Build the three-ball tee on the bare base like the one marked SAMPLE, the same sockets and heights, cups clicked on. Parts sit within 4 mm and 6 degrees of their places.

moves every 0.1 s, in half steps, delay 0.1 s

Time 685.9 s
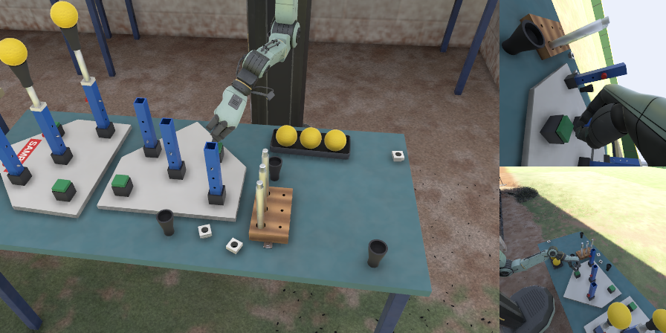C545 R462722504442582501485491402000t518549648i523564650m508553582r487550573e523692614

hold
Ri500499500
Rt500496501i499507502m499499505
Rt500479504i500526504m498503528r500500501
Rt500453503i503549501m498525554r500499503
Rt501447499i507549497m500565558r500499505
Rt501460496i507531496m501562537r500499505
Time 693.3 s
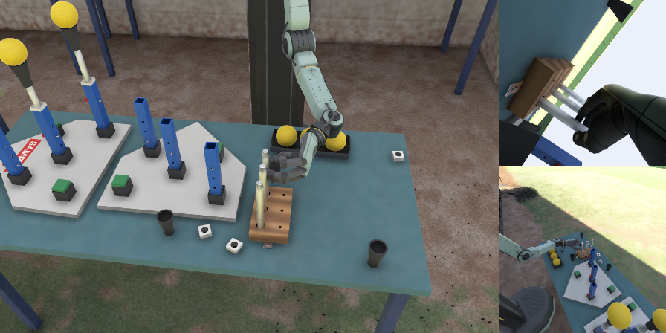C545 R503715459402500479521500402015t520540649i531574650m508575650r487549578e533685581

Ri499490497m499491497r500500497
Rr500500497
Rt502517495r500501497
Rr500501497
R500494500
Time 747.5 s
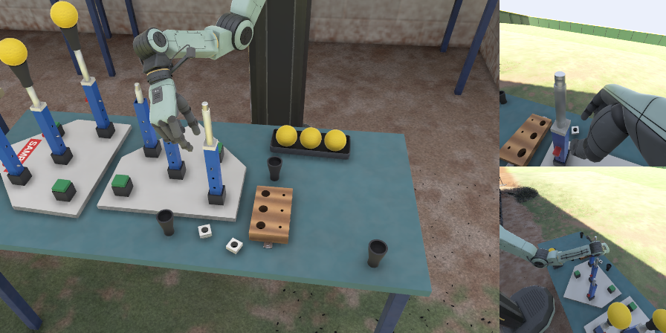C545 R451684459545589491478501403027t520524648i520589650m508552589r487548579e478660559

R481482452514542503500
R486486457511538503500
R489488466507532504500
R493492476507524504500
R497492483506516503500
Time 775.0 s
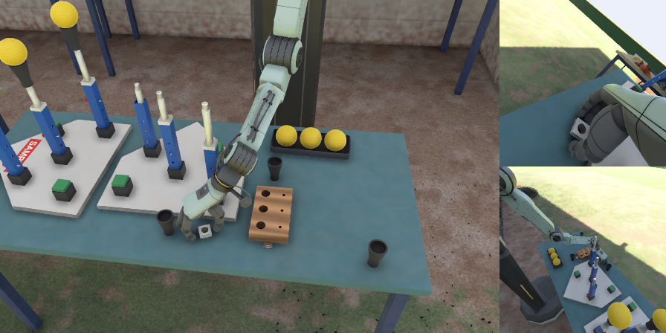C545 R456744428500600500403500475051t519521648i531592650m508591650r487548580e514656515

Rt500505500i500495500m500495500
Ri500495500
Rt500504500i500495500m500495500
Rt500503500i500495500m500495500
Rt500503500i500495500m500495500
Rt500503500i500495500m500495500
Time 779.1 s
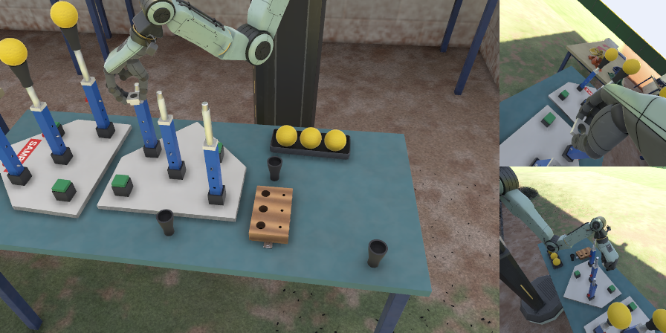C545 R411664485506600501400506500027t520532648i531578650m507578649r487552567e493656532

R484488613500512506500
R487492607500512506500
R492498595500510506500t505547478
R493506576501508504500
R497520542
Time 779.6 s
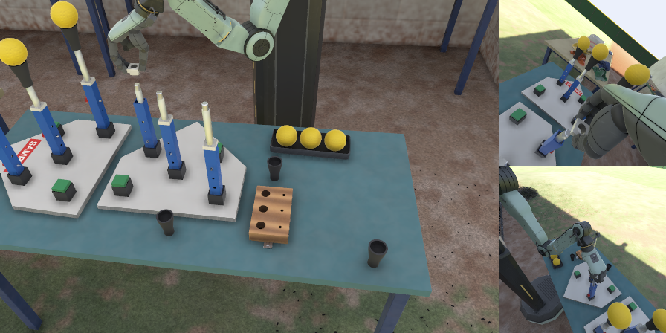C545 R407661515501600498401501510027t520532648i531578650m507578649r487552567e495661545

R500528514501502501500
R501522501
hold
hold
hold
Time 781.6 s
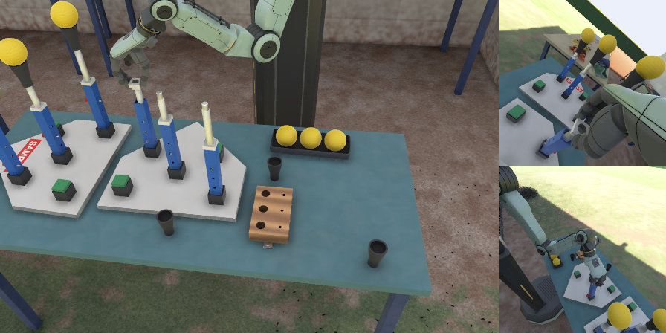C545 R406672510500600502401500512027t519532648i531578650m507578649r487552567e499663545

R497516503
R499520501
R500530500501502499500
R500544500
R499540499
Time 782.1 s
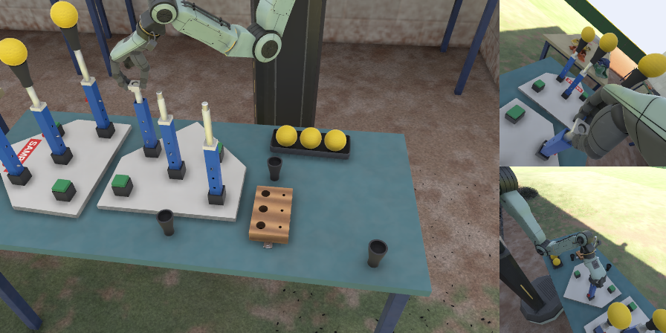C545 R406676511501600502401501513027t519532648i531578650m507578649r487552567e500663545

R500524500
R501514501
R501506501
hold
hold
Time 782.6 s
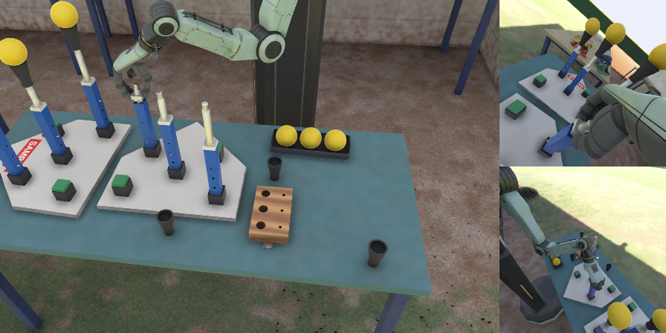C545 R405683511501600502401501513027t519532648i531578650m507578649r487552567e503664547

hold
hold
R501502499
R501506499500500503500
R500510500
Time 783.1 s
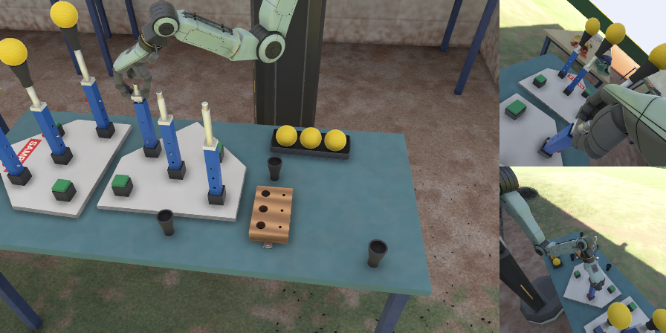C545 R405683511501600502401501513027t519532648i531578650m507578649r487552567e503664547

R500510500
R500510500
R500508500
R501512499
R500516500
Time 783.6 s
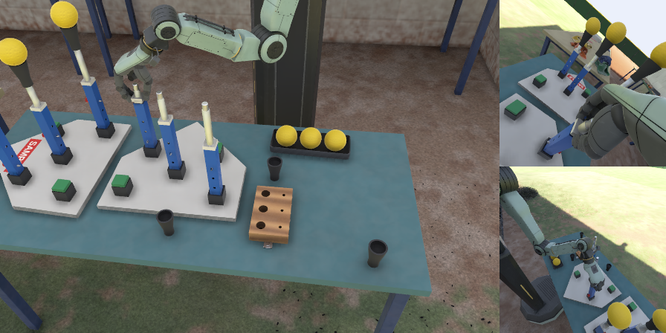C545 R405685511499600502401499513027t519532648i531578650m507578649r487552567e504665547

R500518500
R503520500
R501522499
R500526500
R501528501
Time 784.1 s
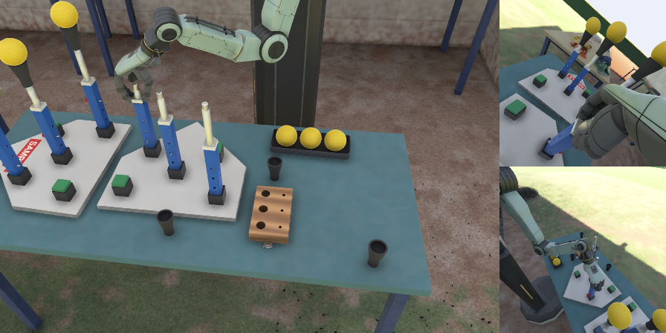C545 R405686511499600502401498513026t519532648i531578650m506578649r487552567e505665548

R503530500
R501530499
R501532499
R503532500
R503532500
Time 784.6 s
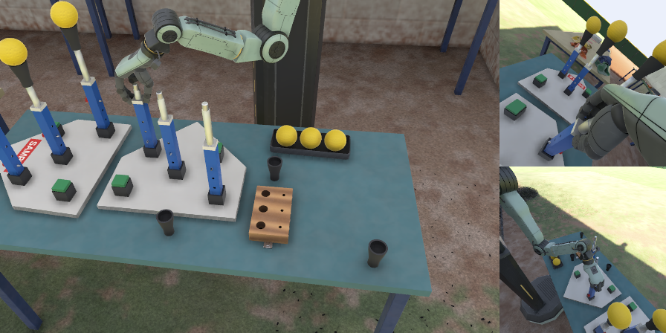C545 R405687511498600501401498513026t518532648i530578649m506578649r487552567e505665548

hold
hold
R497502497500500500500
hold
R496506499
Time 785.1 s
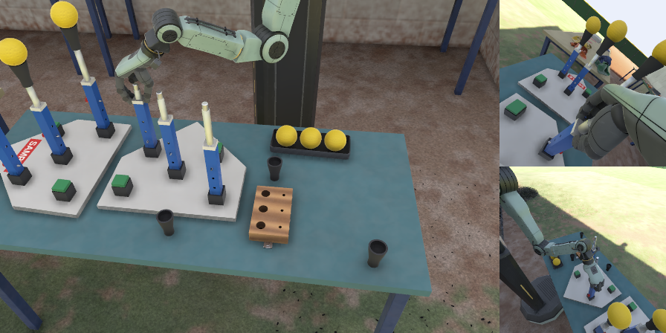C545 R405687510498600501401498514027t518532648i531577649m506578649r487552567e505665548

hold
hold
hold
R499500499
hold
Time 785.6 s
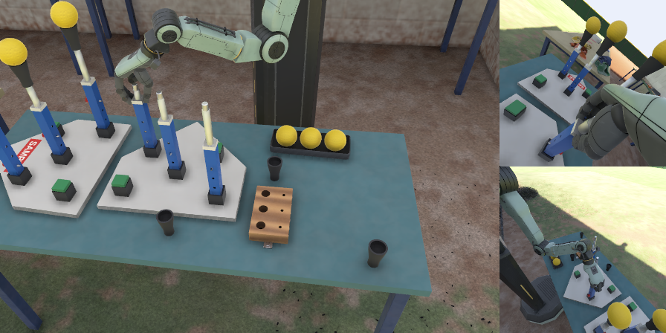C545 R405687510498600501401498513027t518532648i531577649m506578649r487552567e505665548

hold
hold
Rt506547480i497476491m500477490
Rt503523494i499488497m500489496
Rt500499500i500499500m500499500
Ri500501500m500501500
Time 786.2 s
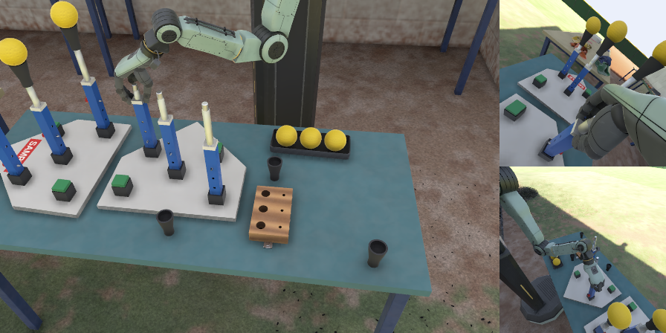C545 R405687510498600501401498513028t519531648i531578650m507578649r487552567e505665548

R500502500
Rt500501500i500501500m500501500
Rt500500499i500502500m500501500
Rt500496500i500506500m500505500r500499501
Rt501493500i500510500m500510500r500498506
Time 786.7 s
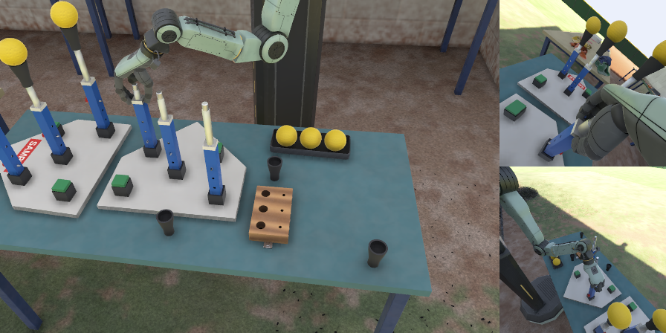C545 R405687510498600501401498513033t518528648i531580650m507580650r487552567e505665548

Rt501495500i500507500m501508500r500496508
Rt501498500i500503500m501504500r500497508
Rt500501500m501500500r500499506
Rr500500504
Rr500500503
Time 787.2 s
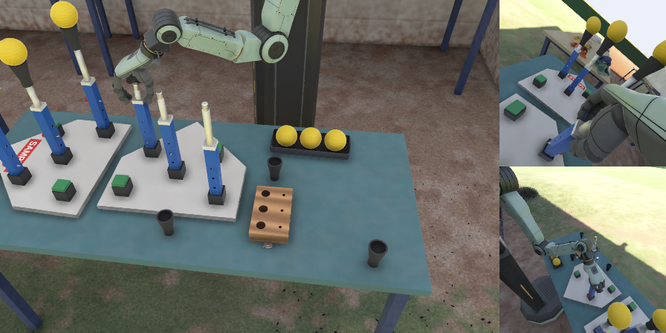C545 R405687510498600501401498513046t519523648i531588650m508588650r487548577e505665548

hold
hold
R500476500t500497500i500503500m500503500
R500454500t500494500i500506500m500507500
R500442500t500491500i500509500m500509500
R500442497
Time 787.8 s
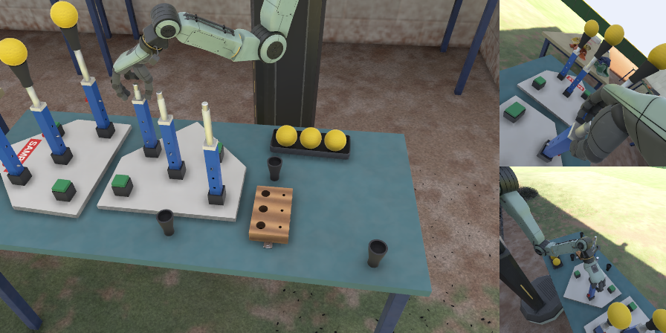C545 R405682510498600501401498513050t519521648i531591650m508591650r487548579e503665547

R499448479503496500500
R501462455506488500500
R502482419510480499500
R506500391511474500500
R513508379513470502500
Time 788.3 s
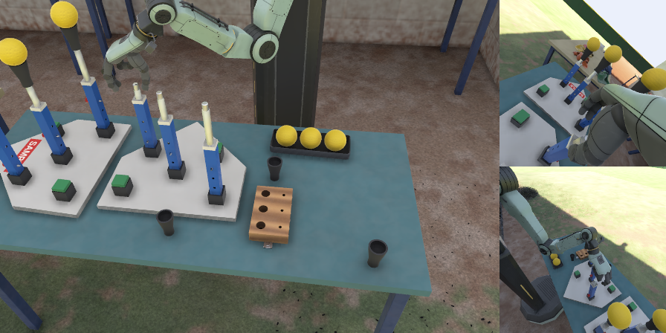C545 R405671501498600505400498505064t519515648i531597650m508598650r487548579e497661540

R526512380513468502500
R545512386511466503500
R565514395511466503500
R576514403511466506500
R585516409511466506500
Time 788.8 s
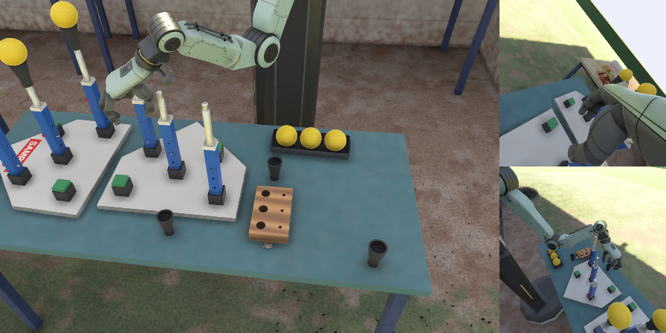C545 R414674469493598517403497474064t519515648i531598650m508598650r487548579e499657527

R590518415510466504500
R593518421510464504500
R596522426510464504500
R598526432508466506500
R601530438506466506500
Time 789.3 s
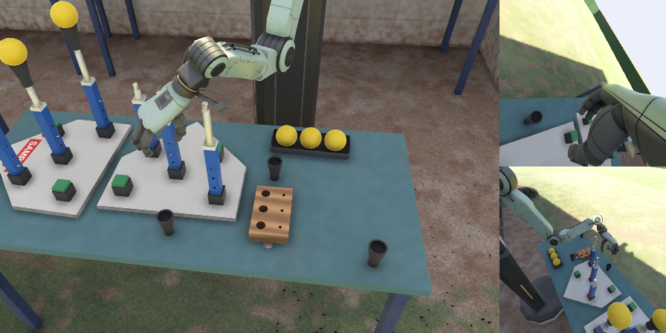C545 R438678446480595523418497444064t519515648i531598650m508598650r487548579e510659522

R604534440504464507500
R605540448504464507500
R607542452504464507500
R608542456503464509500
R608540459503464509500
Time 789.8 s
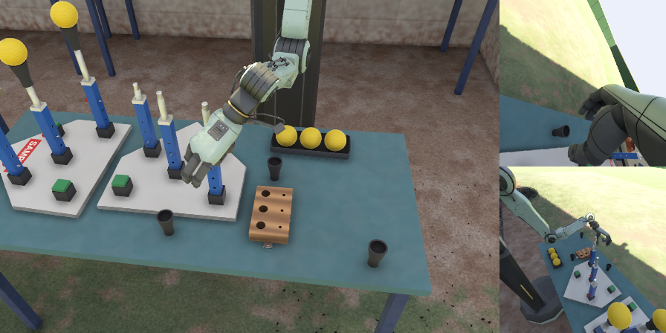C545 R466688430466592520441496419064t519514648i531598650m508598650r487548579e523662524

R609542463503464509500
R611540465503464509500
R612540469503464509500
R612536469500464508500
R613536473500464508500
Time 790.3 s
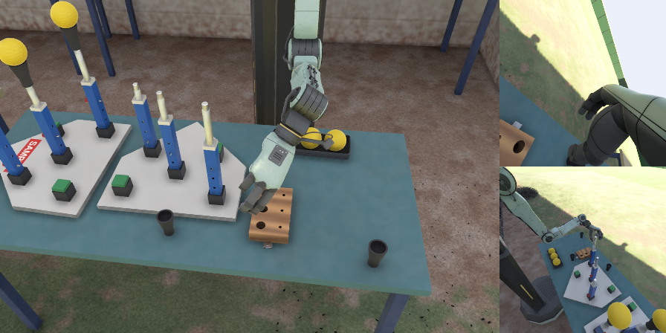C545 R496699419451587509473495404064t519514648i531598650m508598650r487548579e532664528

R613534476501464507500
R616534479501464507500
R616532479500464508500
R616530482500464508500
R618528486500464508500
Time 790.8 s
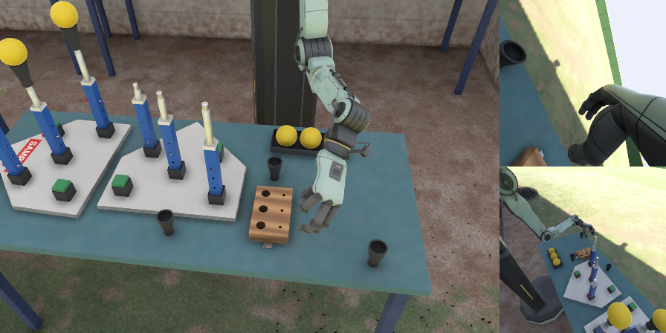C545 R528708411443582492507495400064t519514648i531598650m508598650r487548579e540665531

R618526489501462507500
R616526490501462507500
R613528490500464508500
R609528491500466508500
R592530494500470506500
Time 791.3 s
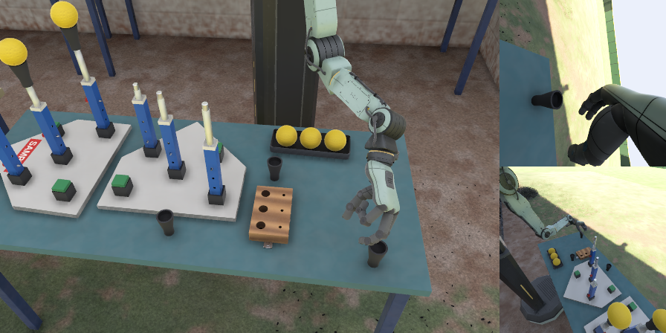C545 R560716407442576472541498409064t519514648i531598650m508598650r487548579e547664529

R568536495500478503500
R533538493500488500500
R504534493
R494522497
hold
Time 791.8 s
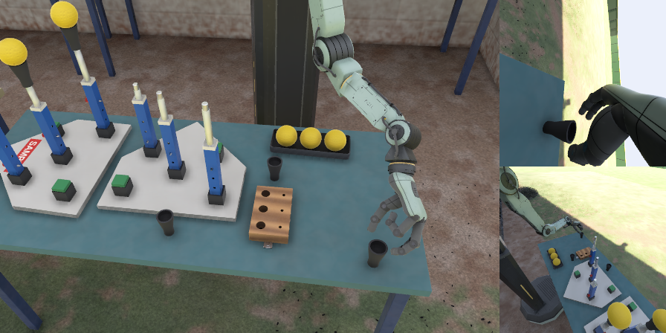C545 R575725405444574463556501417064t519514648i531598650m508598650r487548579e552662526

hold
hold
R497516497
R494530497
R493538496
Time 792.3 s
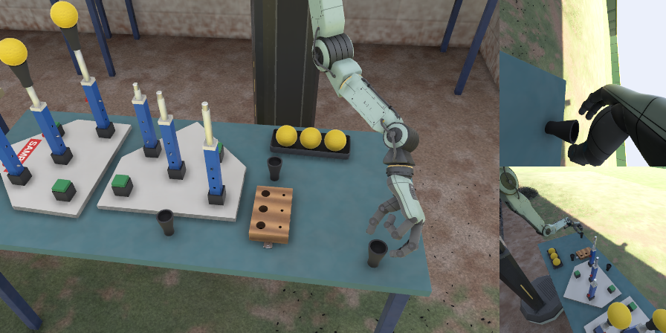C545 R575727405445574463556500417064t519514648i531598650m508598650r487548579e552662525

R493542496
R494538497
R497532497
R497524497
R497518500
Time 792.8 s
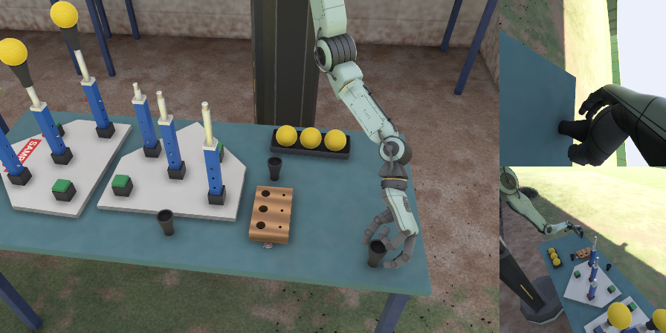C545 R573737404444574463556500417064t519514648i531598650m508598650r487548579e553660521

hold
R500502500
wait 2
Rt500503500i500498500m500498500
Rt500507500i500495500m500495500
hold
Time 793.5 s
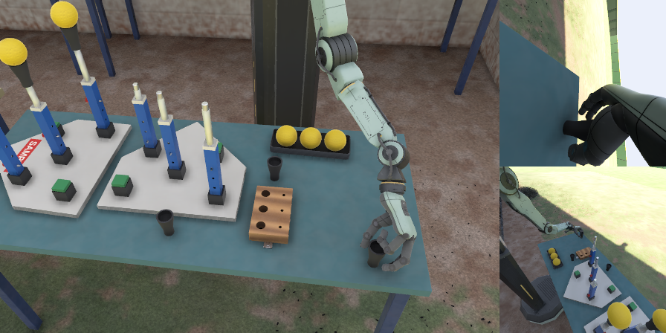C545 R573740404445574463556500417061t519516648i531597650m508597650r487548579e553659520

Ri500495500m500495500
Rt500503500i500495500m500495500
Rt500503500i500495500m500495500
Ri500495500m500495500
Rt500503500i500495500m500495500
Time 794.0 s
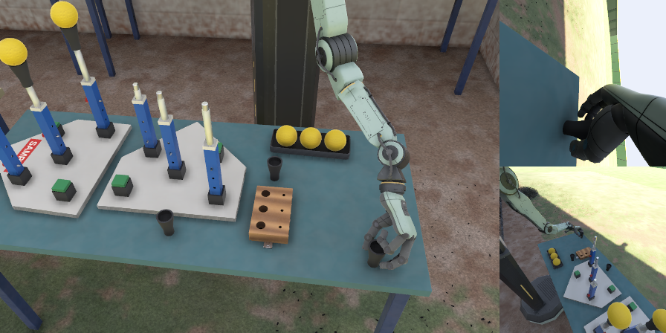C545 R573740404445574463556500417046t519523648i531588650m508588650r487548579e553659520

Rt500503500i500495500m500495500
Rt500503500i500495500m500495500
Rt500503500i500495500m500495500
Rt500504500i500495500m500495500
Ri500495500m500495500
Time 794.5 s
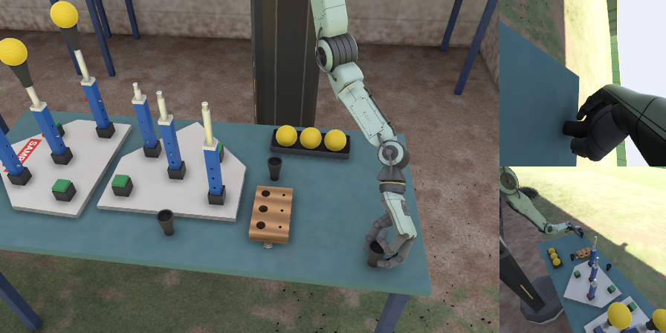C545 R573740404445574463556500417034t519527648i531580650m508581650r487548579e553659520

Rt500499500i500495500m501500500
Ri500495500
Rt500501500i500499500m500499499
Rt502520496i499493498m499490497r500500499
Rt504538488i498485494m499482493r500500496
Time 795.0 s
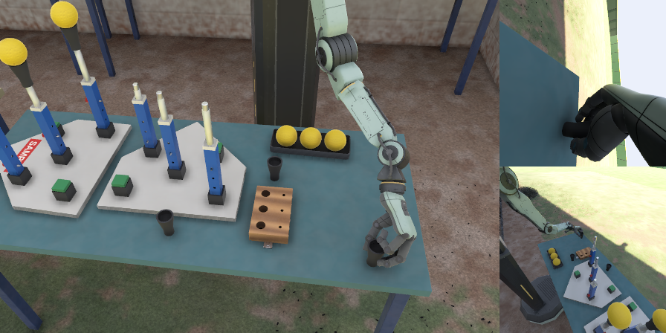C545 R573740404445574463556500417032t519526649i531575650m508579650r487548579e553659520

Rt506548481i497478491m499477490
Rt505546481r500500496
Rt505547481i496477491m498476489r500500497
Rr500500497
Rr500501497
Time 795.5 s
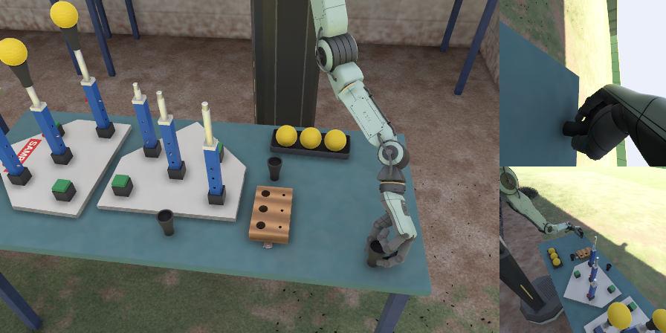C545 R573740404445574463556500417026t519530648i532574649m508578650r487548574e553659520

R500496500r500501497
R496476499
R487456498500502500500m500476489r500501497
R453452498499510501500
R417456498500516503500
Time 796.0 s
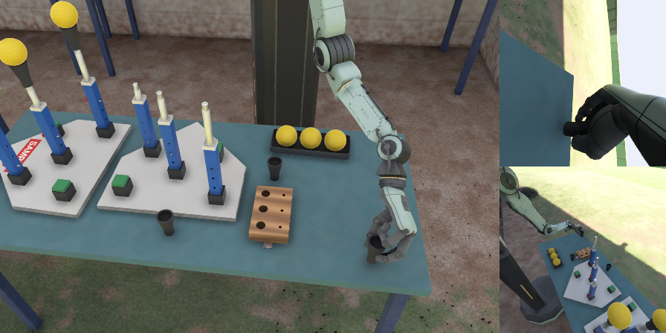C545 R571734403444574463555500416026t519530648i532574649m507578650r487550569e552660522

R394460497501520501500t505546480r500502499
R385460497500522503500
R384462501500524503500
R385462503500524503500
R385460506500522503500
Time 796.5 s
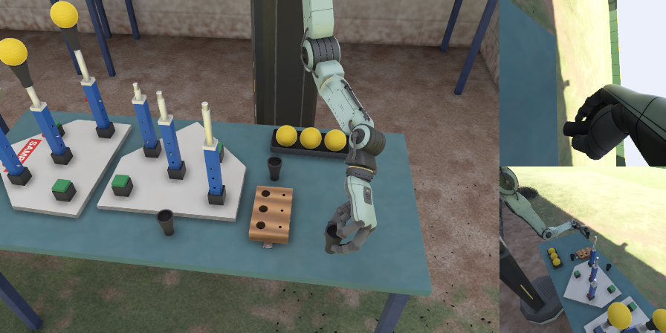C545 R541722404437574475537501407026t519531648i532574649m507578650r487552568e543664527

R385458509500522503500
R385456511501522504500
R388456514501522504500
R389454516500520503500
R389452518500520503500
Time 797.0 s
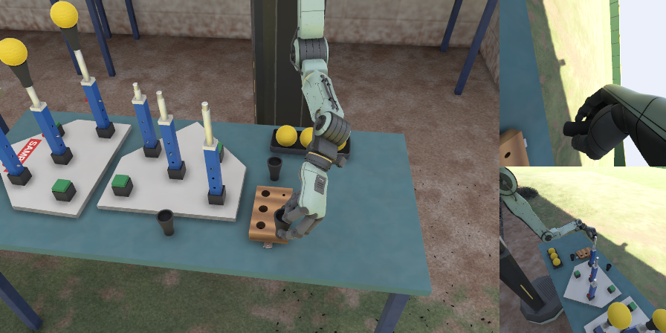C545 R509711408433573489518502402026t519531648i532574649m507578650r487552568e536665529

R391450523501520501500
R392448524501520501500
R395446527501520501500
R396444528501518501500
R396442531500518500500
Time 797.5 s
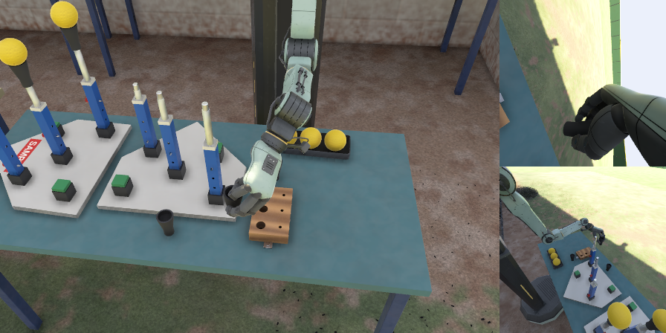C545 R479697415432573502500503400026t519531648i532574649m507578650r487552568e529664528

R398440536500518500500
R402440540500516500500
R403440544500516500500
R406440550500516500500
R410440557500516500500
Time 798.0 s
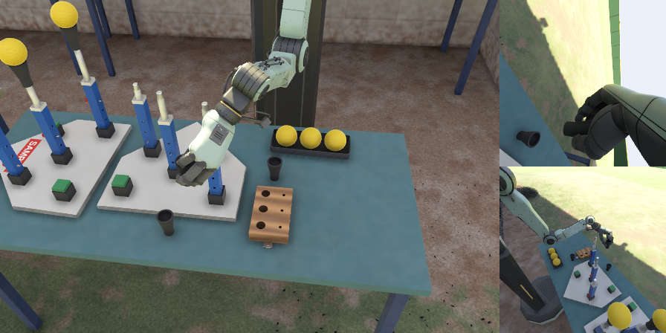C545 R451680427434574512484502401026t519531648i532574649m507578650r487552568e520663526

R416446565500516500500
R420450575499516501500
R427460585497514500500
R434470595497516500500
R439476604499516501500
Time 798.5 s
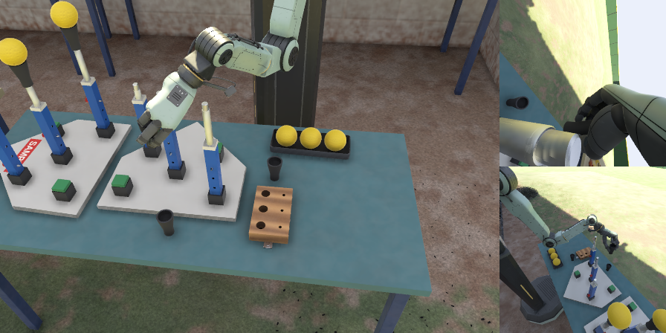C545 R429667448437575519471500404026t519531648i532574649m507578650r487552568e512662529

R444478605497518503500
R448478607499518501500
R451478610500520500500
R456478610500520500500
R460478611500520500500
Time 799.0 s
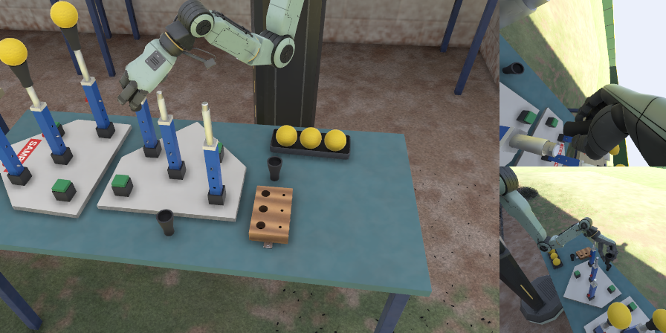C545 R415661478440575528455498411026t519531648i532574649m507578650r487552568e510665539

R465478610501522499500
R469480606500520497500
R476494590500516497500
R485508571501514499500
R494524537
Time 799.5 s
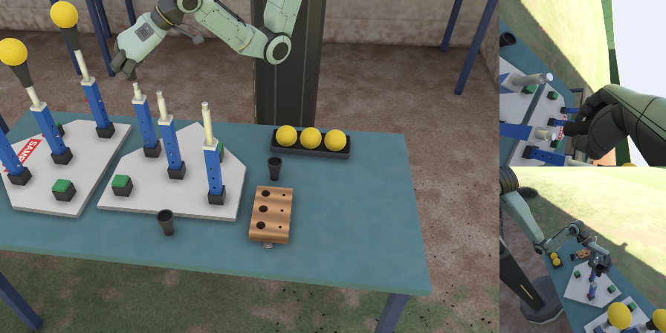C545 R407657507447577537441498419026t519531648i532574649m507578650r487552568e507666547

R498532510
R500522497i495477490
R500508497
hold
hold
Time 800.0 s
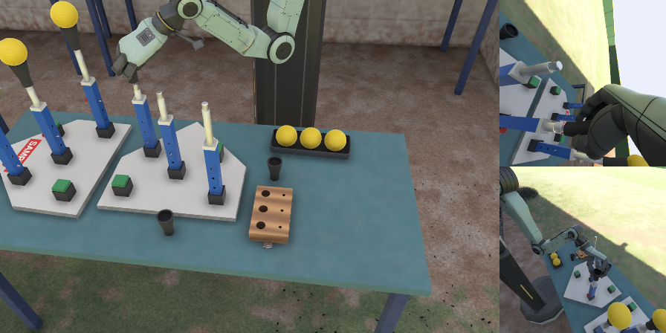C545 R406662510448576538439499421026t519531648i530574649m507578650r487552568e510667550

hold
R500502500501500496500
R500506500502500493500
R500508500500500494500
R501510501
R501510501
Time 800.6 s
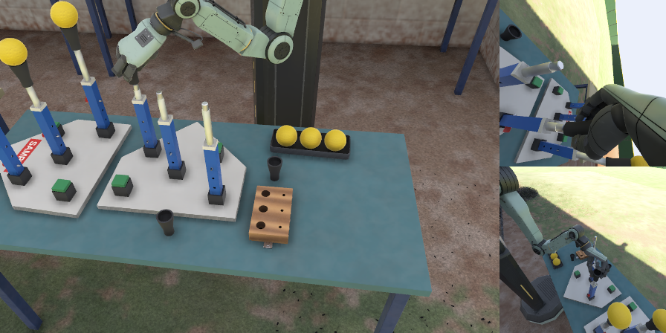C545 R406664510451578539439501421026t519531648i530574649m507578650r487552568e509667549

R501508499
R501508499
R500508500
R500510500
R500510500
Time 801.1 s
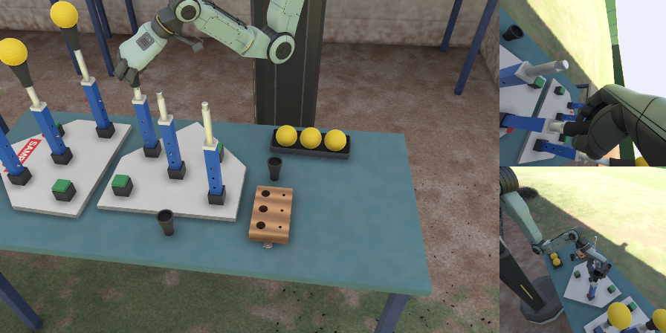C545 R406666510451578539439501421026t519531648i530574649m507578650r487552568e510667550

R500510500
R500508500
hold
R500502500t504546480m500475488
hold
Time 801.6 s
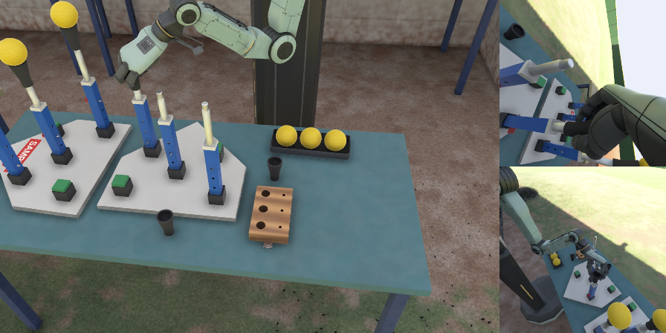C545 R406669510451578539439501421026t519531648i530574649m507578650r487552568e512667550

hold
hold
R501504501
R501508501
R500510500
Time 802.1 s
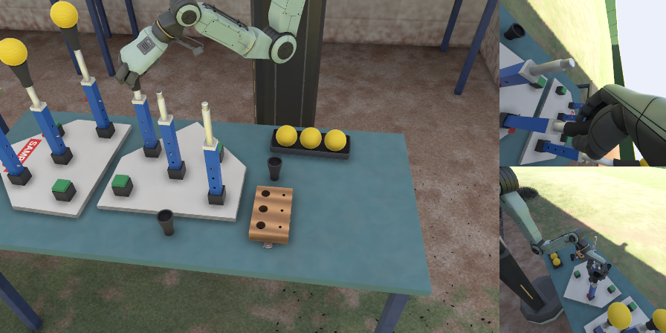C545 R406669510451578539439501421026t518531648i530574649m507578650r487552568e512668551

R500510500
R500514500
R500518500
R500522500
R501526501
